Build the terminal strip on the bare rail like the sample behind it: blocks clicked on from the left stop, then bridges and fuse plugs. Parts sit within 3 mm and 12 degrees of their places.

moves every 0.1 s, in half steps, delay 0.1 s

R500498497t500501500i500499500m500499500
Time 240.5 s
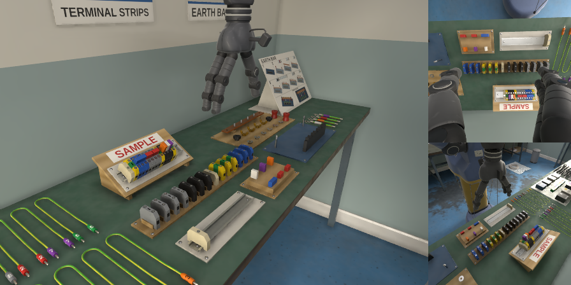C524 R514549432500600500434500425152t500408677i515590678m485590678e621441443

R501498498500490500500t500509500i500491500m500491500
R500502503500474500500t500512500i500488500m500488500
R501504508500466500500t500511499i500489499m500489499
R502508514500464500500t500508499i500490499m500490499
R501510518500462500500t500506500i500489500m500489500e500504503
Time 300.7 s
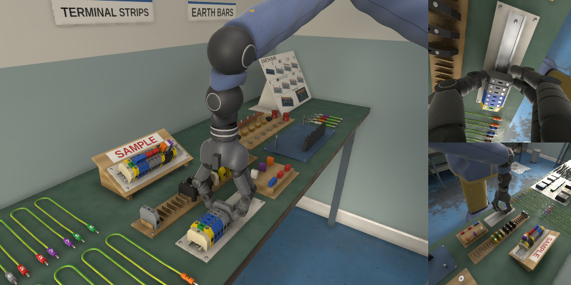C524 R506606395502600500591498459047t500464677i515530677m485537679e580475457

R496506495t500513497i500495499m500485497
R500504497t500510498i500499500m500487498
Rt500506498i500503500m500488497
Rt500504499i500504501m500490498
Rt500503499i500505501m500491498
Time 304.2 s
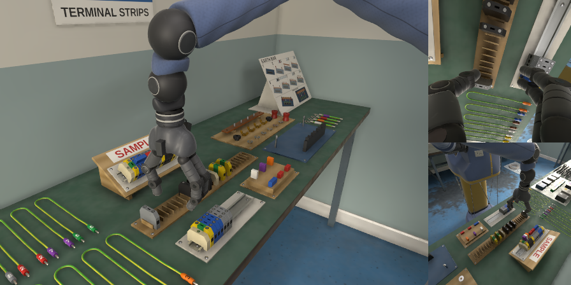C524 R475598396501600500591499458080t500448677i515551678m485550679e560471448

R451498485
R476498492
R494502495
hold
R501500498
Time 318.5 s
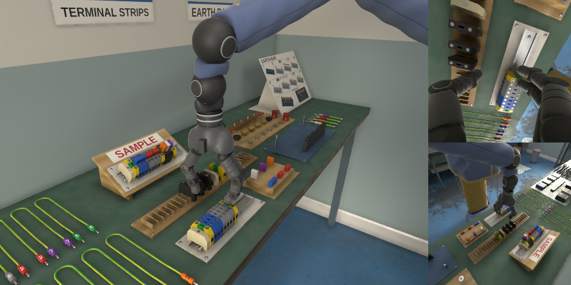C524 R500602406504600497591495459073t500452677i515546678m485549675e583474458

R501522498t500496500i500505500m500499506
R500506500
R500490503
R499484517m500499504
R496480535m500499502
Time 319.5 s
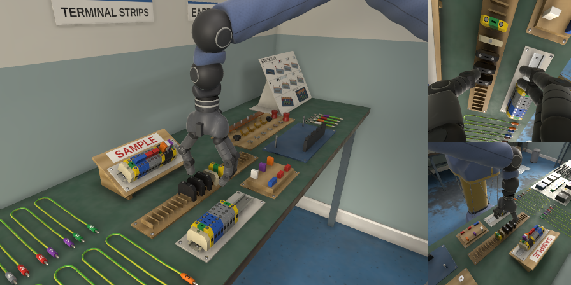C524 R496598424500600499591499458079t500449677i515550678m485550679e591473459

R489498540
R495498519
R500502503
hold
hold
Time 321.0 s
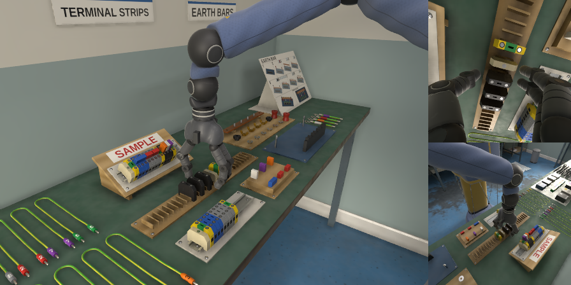C524 R494609434500600500591500458079t500449677i515550678m485550679e590480461

Rt500515500m500480500
hold
Rm500490499
Rt500504499m500493499
Rt500507498m500489497
Rt500509498m500486497
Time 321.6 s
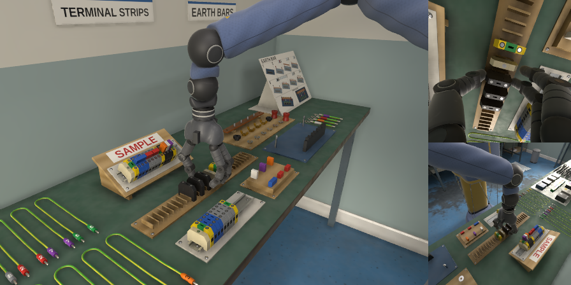C524 R494609434500600500591500458059t500461677i515550678m485535679e590480461

Rt500511497m500483495
Rt500512497m500480495
Rt500514497m500478494
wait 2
R501480498
R501460496
R505444491
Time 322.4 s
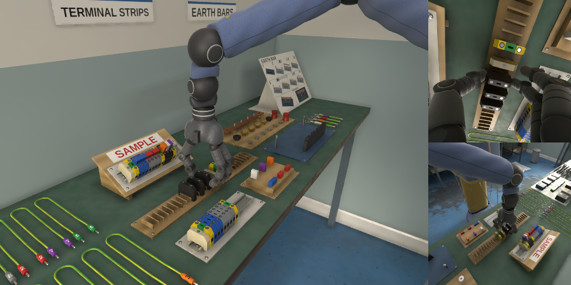C524 R494607434500600500591500458057t500462677i515550678m485534678e590479461

R511436483e520466490
R521448466
R532466446
R544484430
R550494422e517496501
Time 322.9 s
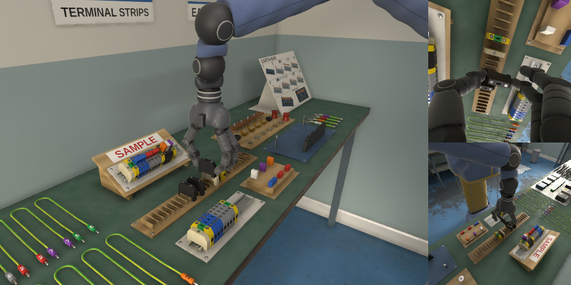C524 R498594427500600500591500458057t500462677i515550678m485534678e595471459

R551500418e510496500
R547504423e506500502
R536518440e498514506
R526534457e491524508
R514542475e490528510
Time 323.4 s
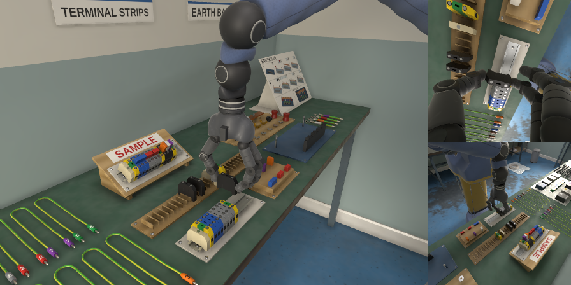C524 R511596407500600501591501458057t500462677i515550678m485534678e597471459

R506540489e490528510
R502524494
R501510496
hold
hold
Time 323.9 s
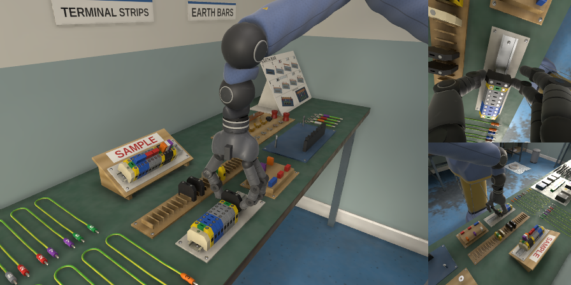C524 R513605404500600500591500458057t500462677i515550678m485534678e593475460

hold
R499506492500498500500
R498516483500496500500
R497516485500496500500
R496512489
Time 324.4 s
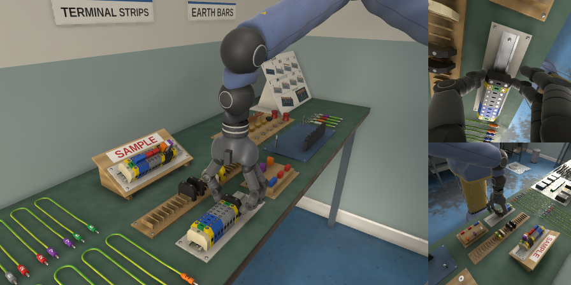C524 R512607402500600500592500460057t500462677i515550678m485534678e592477460

R498508493
R501504496
hold
hold
Rt500489500i500496500m500512500
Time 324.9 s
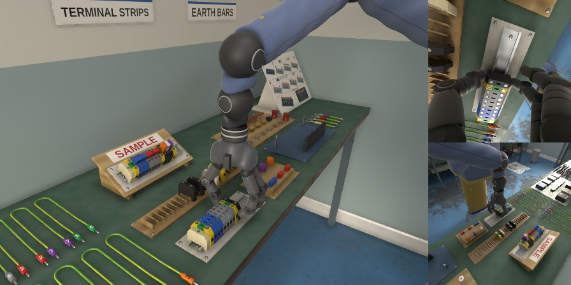C524 R512609401500600499592500460057t500462677i515550678m485533678e590478461

Rt500480499m500523499
Rt500473498m500524499
Rt500489500m500513499
Rt500503501m500498500
Rt500510501m500492501
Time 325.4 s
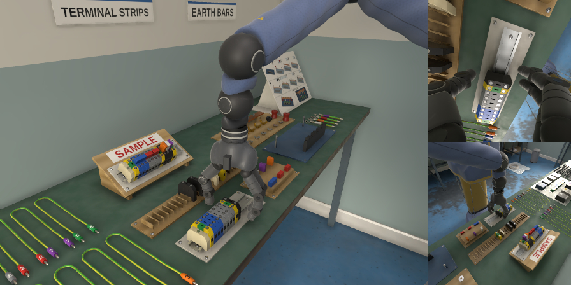C524 R512610401500600499592500460088t500440676i515547678m485555678e590478461

hold
Rt500504500
Rm500498500
hold
R500498497
hold
R498494499t500503500m500499500
R496468502t500505500i500496500m500496500
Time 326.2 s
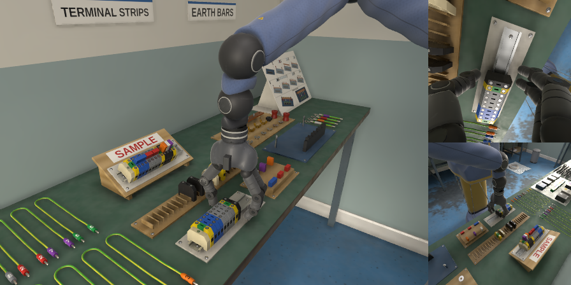C524 R512610401500600499592500460075t500450677i515547678m485547678e590478461

R489444504t500502500i500499500m500499500e517468491
R475444513500502500500e509470489
R462460523500504500500e497482490
R459488527
R467510520
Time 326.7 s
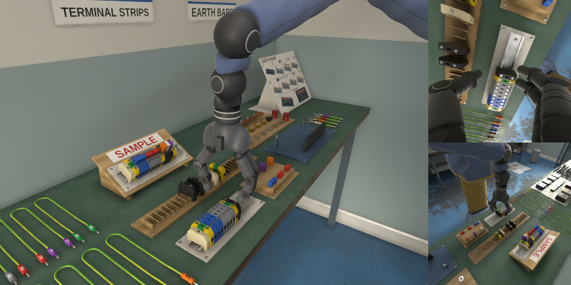C524 R507599405500600499591500459070t500453677i515545678m485545678e591472458

R481520511502502501500
R493522502
R500528497502500501500
R498536499
Rm500500503
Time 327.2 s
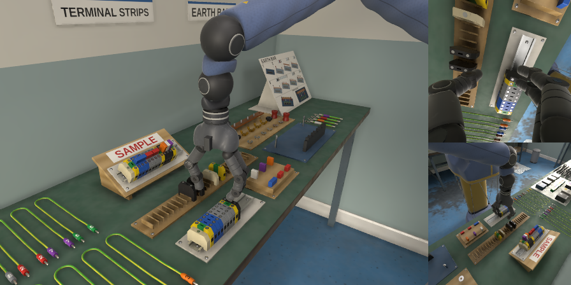C524 R502602408501600498591498458071t500453677i515545678m485546676e587474459

R500530500
Rm500498505
Rm500498506
R502524497t500495500i500505500m500502506
R501506498m500502506
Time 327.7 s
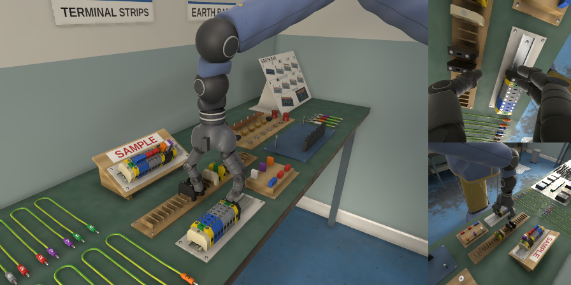C524 R501602408504600496591495458072t500453677i515545678m485548675e586475459

R498490503m500503506
R487482520t500499500m500503504e514490498
R475480539m500502502e511488499
R460484555m500500499e503496500
R453494567m500499497e490508500
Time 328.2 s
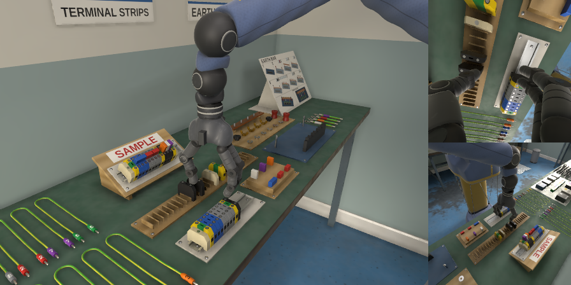C524 R498599413501600499591499458080t500448677i515550678m485552682e588473458

R459498559m500499497e490506500
R471498541e492506501
R484498518m500500499
R496500502
R500500497
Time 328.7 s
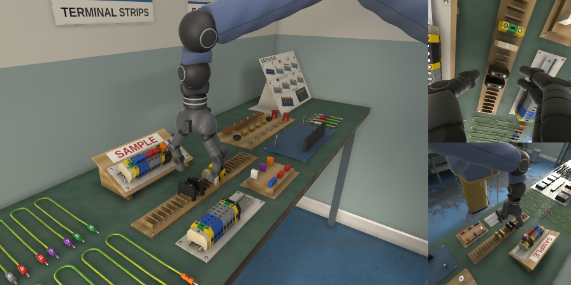C524 R489599427500600499591499458080t500448677i515550678m485550678e585473458

hold
hold
hold
R501526496t500508500i500492500m500492500
R501550496t500512500i500488500m500488500
R501544496t500512500i500488500m500488500
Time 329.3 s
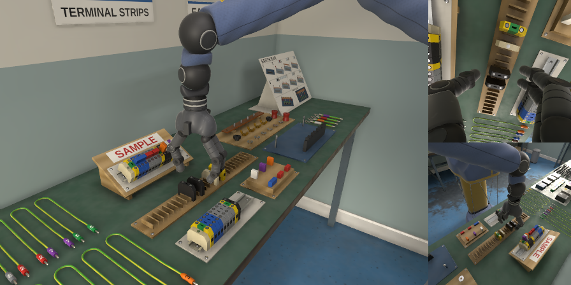C524 R489601427500600500591500458077t500450677i515549678m485549678e585475458

R500524497t500511500i500488500m500488500
R501510496t500511498i500492499m500492499
R501496496t500501500i500497500m500497500
R500476497t500508498i500495499m500493498
R502456497t500520495i500486497m500482496e510476493
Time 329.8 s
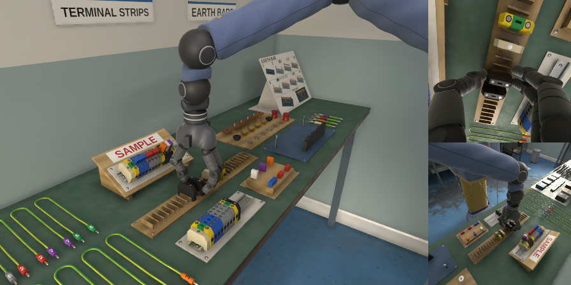C524 R489608427500600500591500458049t500463676i515533678m485537678e583479459

R511442489t500531489i500478493m500474492
R526436477t500525491i500485495m500476493
R548454461t500519494i500494498m500476494
R567476446t500510498i500505503m500479496e543488503
R577492436t500505500i500509504m500482497e542494505
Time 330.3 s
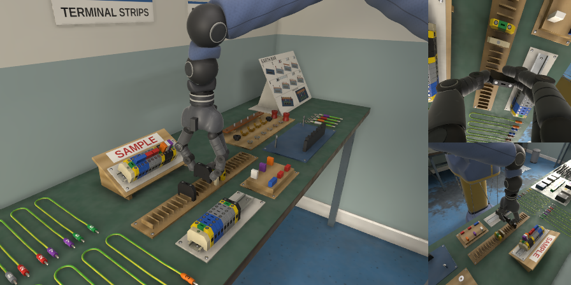C524 R495595422499600500591501458035t500470675i515514672m485541678e591472458

R579498434t500503500i500510504m500485498e541502506
R568516444t500503499i500508502m500487498e528514509
R550532458t500503499i500506501m500490498e513522510
R527544475t500503500i500505501m500491499
R511546489
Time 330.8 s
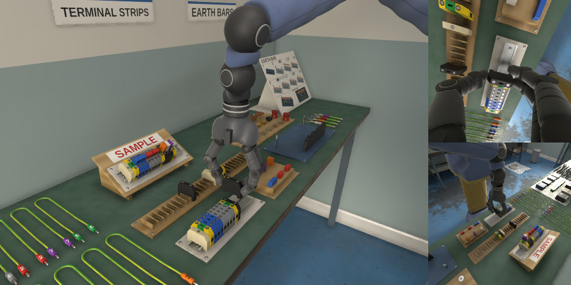C524 R513598407499600500591501458044t500466677i515526677m485538679e599472460

R504530495t500506499i500501500m500489498
R502510497m500490498
R500498497t500506499m500491499
Rt500505499m500492499
R500498497
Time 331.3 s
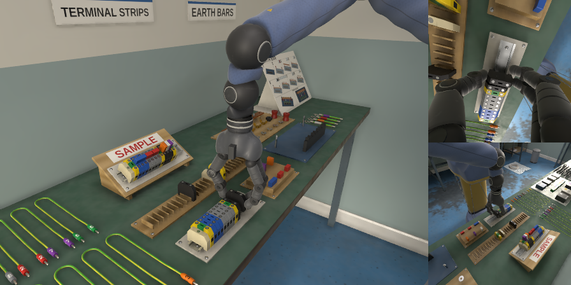C524 R515605406500600500591500458046t500465677i515528677m485537679e597476461

Rt500504499i500501500
hold
Rm500492498
R496498495
R492504491501498498500t500506499i500499500m500490498
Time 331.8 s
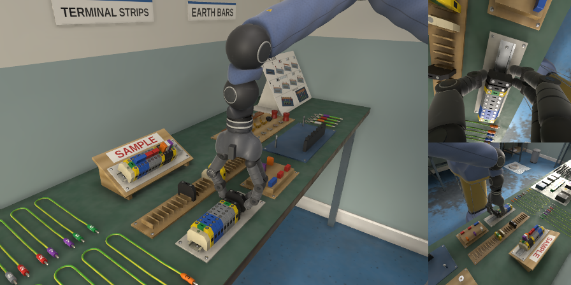C524 R515605406500600500591500458046t500464677i515529677m485537679e597477461

R490508490501496498500t500507498
R493510490t500508498i500498500m500489498
R496508492m500490498
R499506494
Rt500506499m500491498
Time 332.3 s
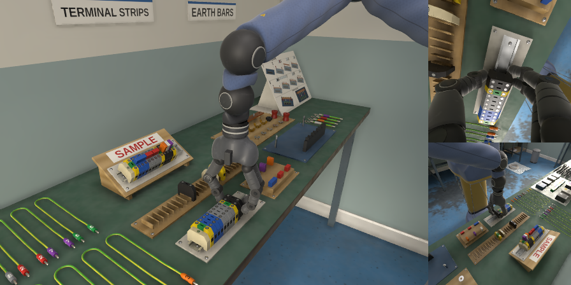C524 R513608404501600500591499460045t500465677i515528677m485537679e592478461

R500500497i500501500
Rt500505499
hold
hold
R501502498t500503499m500496499
Rt500501500m500500501
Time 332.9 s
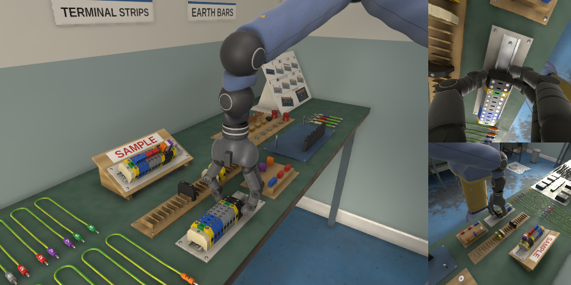C524 R513609404500600500591500460045t500465677i515528677m485537678e592478461

R500498497t500498500i500501500m500502500
R498490499t500497500i500503500m500503500
R497468500t500496500i500505500m500503500e514482495
R492448504t500493500i500512500m500507500e520468493
R475448513500502500500t500491500i500514501m500509500
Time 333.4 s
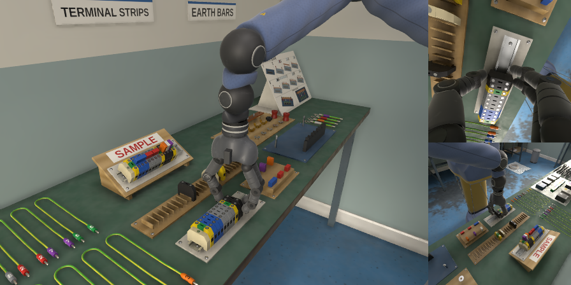C524 R512606404500600500591500460051t500462677i515531677m485541679e593476460

R462464523i500512501m500505500
R462490523500502500500m500501500
R470510520t500498500m500499499
R483520509
R494522501
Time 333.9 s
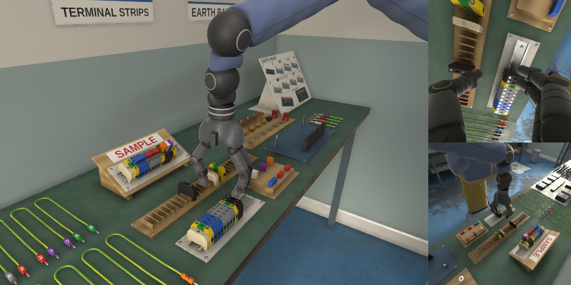C524 R504600410500600499591499458070t500453677i515545678m485547679e592473459

R498526499e494516505
R498532499m500499502e494518505
R498530499
Rm500497505
hold
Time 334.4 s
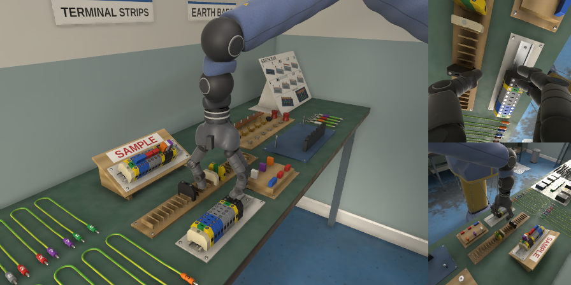C524 R503602411503600497591496459072t500453677i515546678m485548674e589475459

Rm500496506
R501524496508502509500t500495500i500505500m500500506
R500506497m500501506
R494488501
R480482507t500499500m500502504
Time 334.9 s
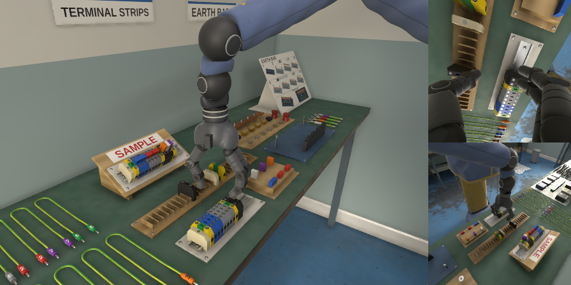C524 R503602411504600497591495459077t500449677i515549678m485549678e589474459

R459480517m500500501
R438482525m500500498e469492491
R427492529m500500497e456496489
R436498527m500500497e462500491
R454498520e474506495
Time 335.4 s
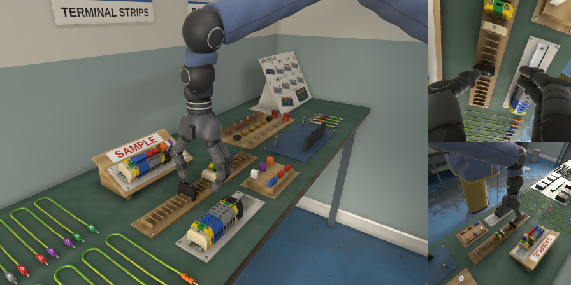C524 R490598417501600499591499458079t500448677i515550678m485550680e582472456

R477498510
R494502501
hold
hold
hold
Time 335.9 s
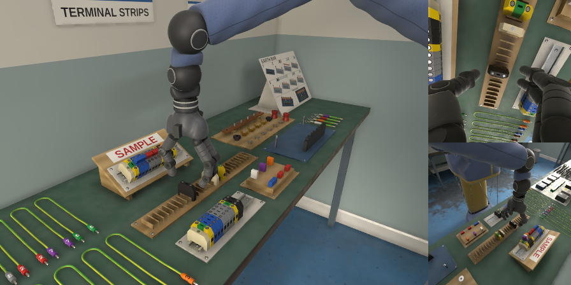C524 R484599420500600500591500458079t500448677i515550678m485550678e578473456

R498526499500498500500t500508500i500492500m500492500
R496552499500496500500t500512500i500488500m500488500
R497548498500496500500t500512500i500488500m500488500
R500526497t500511500i500488500m500489500
R501508496t500511498i500492499m500492499
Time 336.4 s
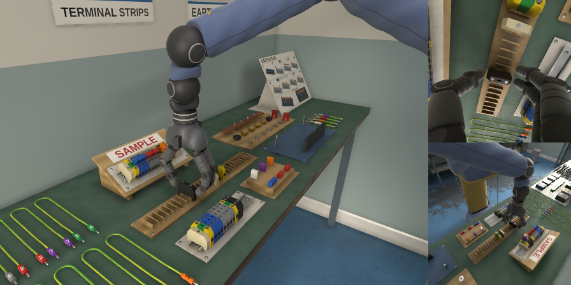C524 R483607421500600500592500460059t500459677i515540678m485540678e575478457

R501496496t500501500i500497500m500497500
R500480497t500510497i500493498m500492498
R501464498t500521494i500485496m500482496e511478496
R508446496t500529490i500479494m500475493
R517438491t500524492i500487496m500476493
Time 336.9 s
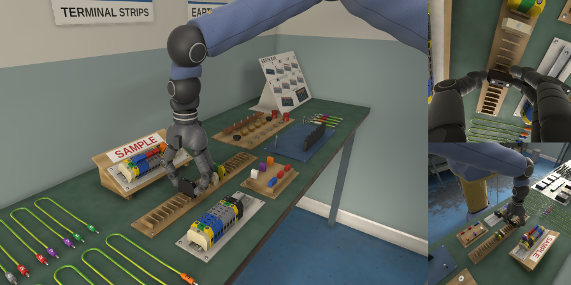C524 R483605420500600500592500460044t500466676i515527676m485538678e576476456

R537448485t500518495i500495499m500476495
R557468478500502500500t500510498i500505502m500479496
R575482472t500505499i500509503m500483497e558494510
R587494469500502497500t500503500i500510504m500485498e561498512
R588500467500502497500t500502500i500508503m500488498e565502514
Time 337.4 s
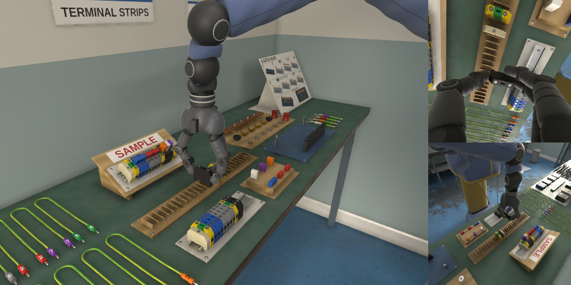C524 R496594416499600500591501459038t500469676i515519675m485540679e589470457

R581504467498502499500t500502499i500506501m500490498e559510512
R564520473t500502499i500504500m500491498e542520515
R545536481i500504501m500492499
R524542488t500505499i500501500m500490498
R510540493t500509499i500497500m500488498
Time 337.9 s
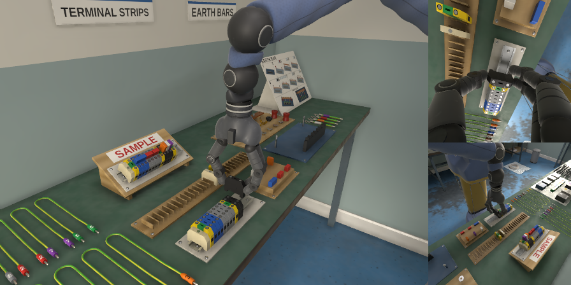C524 R515599409499600500591501458046t500465676i515529677m485538678e601473460

R502524497t500513497i500493498m500485497
R501508498
Rt500509498i500498500m500487498
R500498497t500506499i500503501m500489498
Rt500504499i500505501m500490498
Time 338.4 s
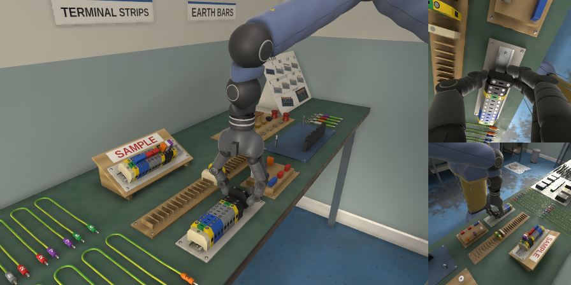C524 R517605409500600499591500458042t500466676i515523676m485538679e601477462

Rt500503499m500491498
R500498497t500502500i500504501m500493499
R495502491501498498500t500504500m500492499
R490508487500498497500t500507499i500499500m500489498
R490510487t500509498i500497499
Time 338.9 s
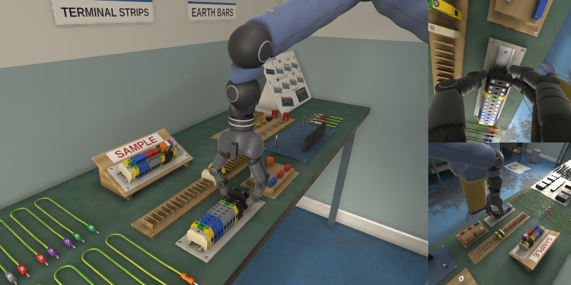C524 R516606408500600500591499459047t500464677i515529678m485537679e599477462

R493510490t500507498i500498499m500491498
R498508493t500505498i500501500m500492498
R500504497t500504499
Ri500502501m500493499
Rt500506499i500499500m500489498
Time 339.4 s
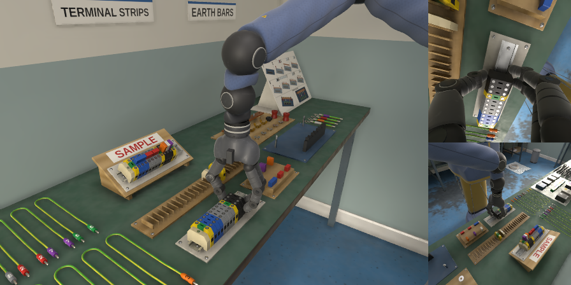C524 R514609406501600499591498459045t500465677i515528677m485538678e595479462

Rt500510498i500496499m500487497
hold
R500500497t500507498i500498499m500490498
Rt500502500i500502501m500496500e503498500
R500502497t500498500i500504501m500501500
R500498497t500497500i500505501m500502500
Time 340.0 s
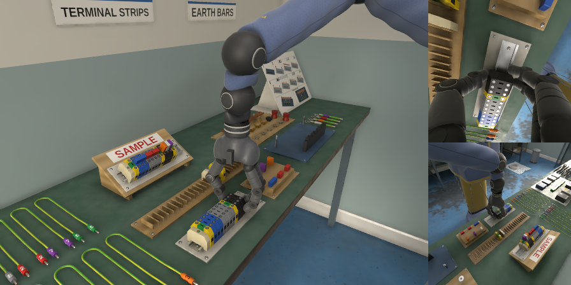C524 R514609406501600499591499459044t500466677i515526677m485538678e595478461

R500490497t500496500i500505500m500503500
R497468500t500495500i500505500m500504500
R492448504t500489500i500515501m500510500
R477448513502500501500t500491500m500507500
R464462523502502501500m500502500e502480494
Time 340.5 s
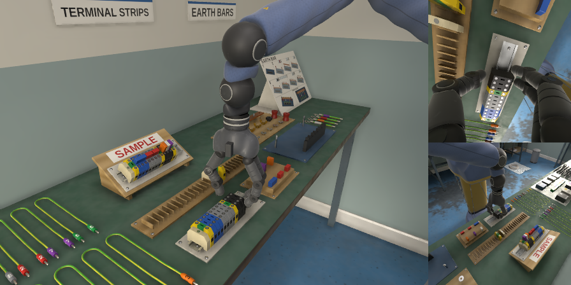C524 R513603407501600499591499459059t500458677i515535678m485544679e597475460

R463488525i500505500
R470508520502502501500
R484522511
R496524502
R500526497m500499500
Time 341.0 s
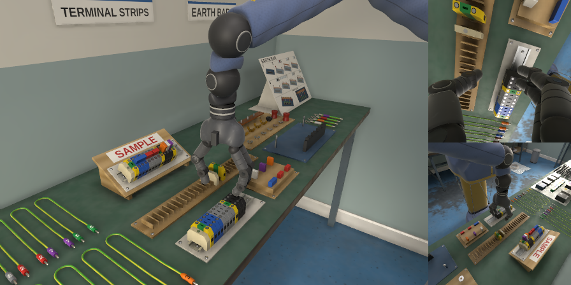C524 R505601413500600499591500458071t500453677i515546678m485547678e594474460

R498532499
R498532499
Rm500498504
Rm500497505
Rm500497506
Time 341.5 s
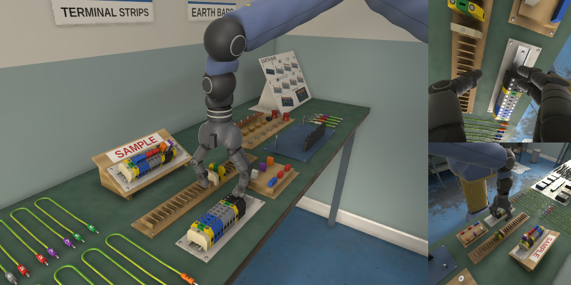C524 R505602413503600497591496458072t500453677i515546678m485548674e592476460

R501522498t500495500i500505500m500501506
R502504501m500502506
R501488506m500502506e524492501
R502482527m500502504e533490503
R501480548m500501501e541496506
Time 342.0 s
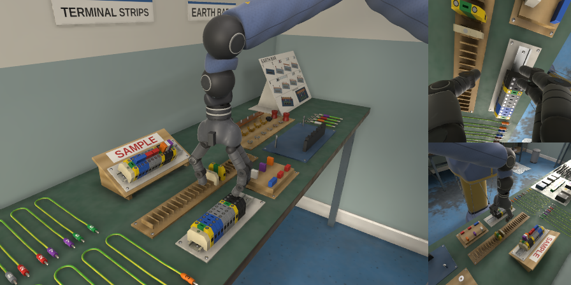C524 R505601414503600497591497458079t500448677i515550678m485550680e593474460

R498484572m500500498e539504508
R494492589m500500497e537510508
R494496596m500500497e531512509
R495498592e522512507
R495498572e516508505
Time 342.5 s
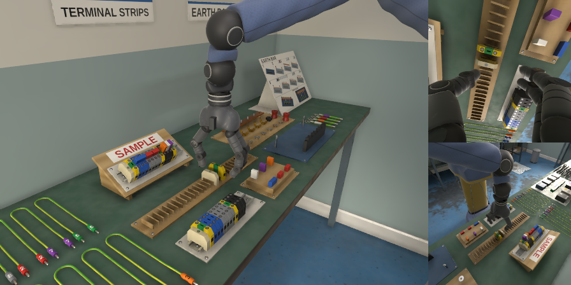C524 R504598435500600499591500458080t500448677i515550678m485550679e602475461

R498498549
R499498524
R499500504
hold
hold
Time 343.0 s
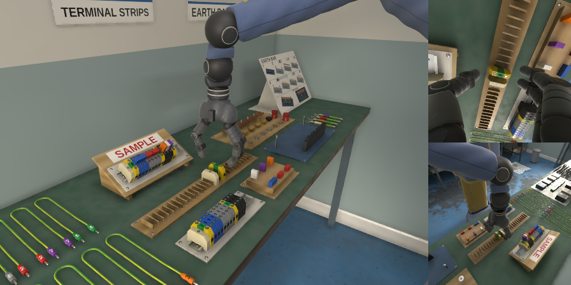C524 R503599448500600500591500458080t500448677i515550678m485550678e605476462

hold
R501526496t500508500i500492500m500492500
R504552495t500512500i500488500m500488500
R502546497t500512500i500488500m500488500
R500526497t500512500i500488500m500488500
